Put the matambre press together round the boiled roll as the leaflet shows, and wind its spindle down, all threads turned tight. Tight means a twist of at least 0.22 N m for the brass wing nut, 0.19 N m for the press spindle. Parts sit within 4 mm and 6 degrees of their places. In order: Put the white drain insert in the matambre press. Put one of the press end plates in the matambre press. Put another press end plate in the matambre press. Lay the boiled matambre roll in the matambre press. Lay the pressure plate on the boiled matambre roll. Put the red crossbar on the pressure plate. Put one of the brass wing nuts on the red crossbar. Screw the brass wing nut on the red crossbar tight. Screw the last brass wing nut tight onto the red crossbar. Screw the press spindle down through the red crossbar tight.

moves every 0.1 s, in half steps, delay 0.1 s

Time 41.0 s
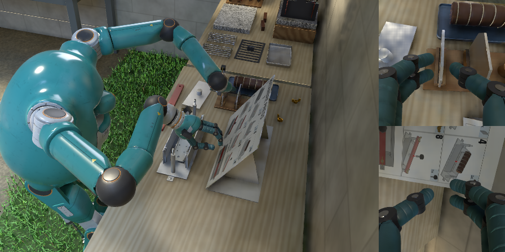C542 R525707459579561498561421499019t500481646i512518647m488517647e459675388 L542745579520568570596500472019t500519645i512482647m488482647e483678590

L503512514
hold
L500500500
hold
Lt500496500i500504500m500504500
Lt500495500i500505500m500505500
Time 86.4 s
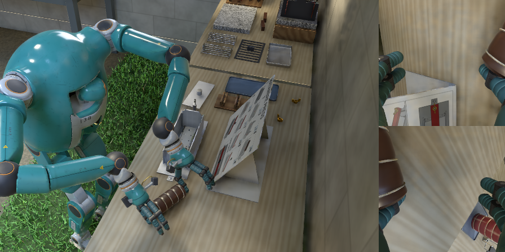C542 R478752412549577459543438435096t500444646i512557647m488557647e383691406 L509752450548577458428562531097t500558646i512444647m488444647e493681544

hold
R507496511
R507486511t500494499 L492486492
R506470509 L492470492
R506450509 L492452494
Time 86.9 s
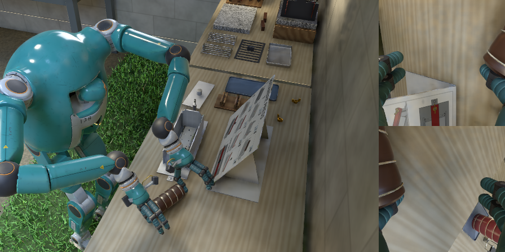C542 R478750412549577459543438435101t500439645i512557647m488557647e383690406 L509750449548577458428562531098t500559645i512444647m488444647e493680544

R506436509t500499499 L491440496
R508422508503500497500t500500499e498458499 L491426496499496502500t500501500
R508408506t500501500e498450500 L493412498499494502500
R508402508501498498500t500502500 L492404500499494502500
R512402516502496500500t500503501 L492404508499492502500
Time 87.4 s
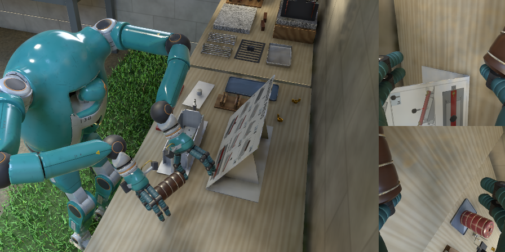C542 R479732413551576460543437435101t500438644i512557647m488557647e382682405 L509732450549577458428562530098t500559645i512444647m488444647e493671546

R519410534504494499500t500503501 L498412532497490503500t500501500
R527420557503492497500t500503501 L502424557497488503500
R532442579502490500500t500503500 L505446579499486502500t500501500
R536458592502490500500e559484520 L509460593499484502500
R537474596503488497500e562484526 L510476597499482502500
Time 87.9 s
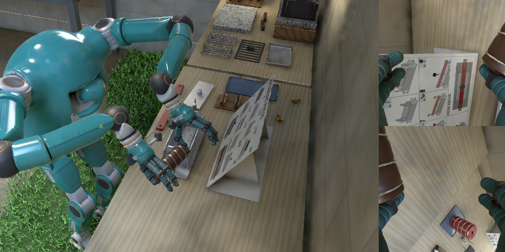C542 R485713428554577465550438440097t500442645i512557647m488557647e390673409 L511713467552577463425562523097t500558646i512444647m488444647e496657562

R537484600504488499500t500501500 L511486600499482502500
R538490602504488499500 L511490600499484502500e508482582
R536494602504488499500 L511496600499484502500e504484581
R536496602502488500500 L509498601498484500500
R536502602502488500500 L509502601499482502500
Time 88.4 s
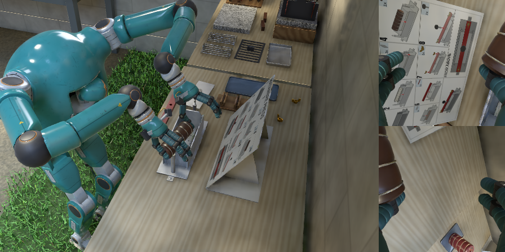C542 R494711451558577472557438446096t500443645i512557647m488557647e403672415 L515711493557577469423562514097t500558646i512444647m488444647e498654581

R536500602503488497500t500500501e564500550 L512502598499482502500
R534506603503488497500e561500553 L510508598499484502500
R534512603504488499500t500499500e560506557 L510516597498484500500
R533522599504490499500e558514558 L509526593498484500500
R527534584504492499500e548520550 L509538576499486502500
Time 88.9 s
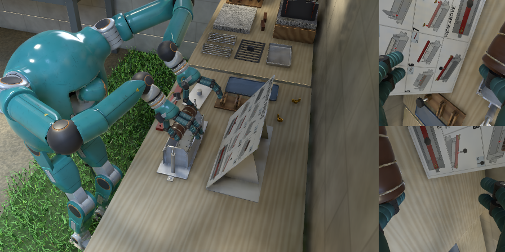C542 R504715479561577480563438454097t500442646i512557647m488557647e423674431 L519715524561576477422563503097t500558646i512444647m488444647e495655609

R520546563504494499500 L505548554499488502500
R512556538 L503556528
R503562520504500499500 L500564506
R500566510 L497568497
R500564508e501534504 L497564495
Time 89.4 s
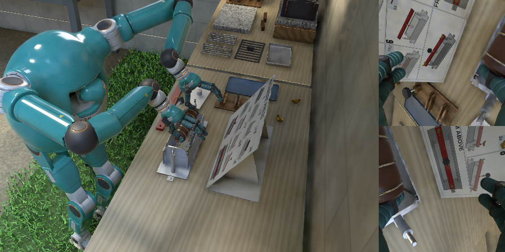C542 R507731486562576483565437457098t500442646i512557647m488557647e428684436 L520731532561577480422562500097t500558646i512444647m488444647e496663614

R498554509 L499554494
R499538511 L499542494
R500522508 L496524493
hold
hold
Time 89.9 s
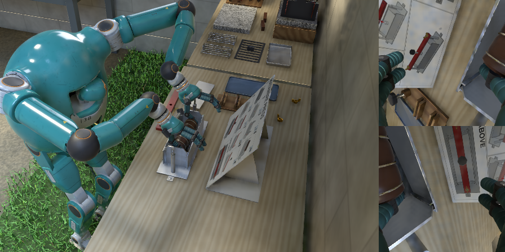C542 R507741486562576482565437457098t500442646i512557647m488557647e427689436 L520741532561577480422562500097t500558646i512444647m488444647e498668612

hold
R506504509 L491506498
R512512507 L486516501
R508516508 L485520500
R502514508t500501499 L487518499
R499508502 L491516496
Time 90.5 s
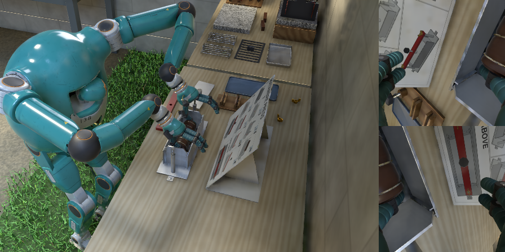C542 R508744486562576483565437457097t500442646i512557647m488557647e428691437 L518745533561577481422562499097t500558646i512444647m488444647e498670611

R500502498 L495512495e504502491
R498500492t500499500 L500506500
R495500489 L501502506
R495500487 L503502512
R497500486 L506502515
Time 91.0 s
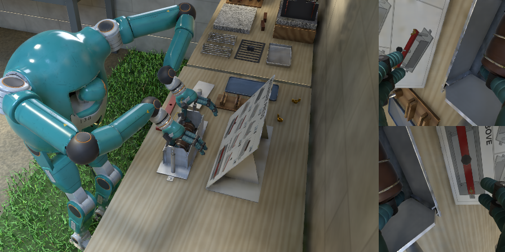C542 R508745485562576483565438456097t500442645i512557647m488557647e427692436 L517747534561577480422562499098t500559645i512444647m488444647e499670611

R498500490 L506500515t500499500
L503500514
L502500508
hold
Rt500500501
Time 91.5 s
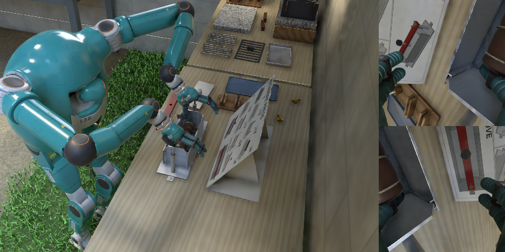C542 R507745483562577483565438456098t500442645i512557647m488557647e425692434 L518747537561577480421562498097t500558645i512444647m488444647e497670615

hold
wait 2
R502476501 L500474500
R502454501e501468498 L500450500
R500440502e501458498 L498436500
R500436498t500504500i500496500m500496500 L500432502t500495500i500504500m500504500
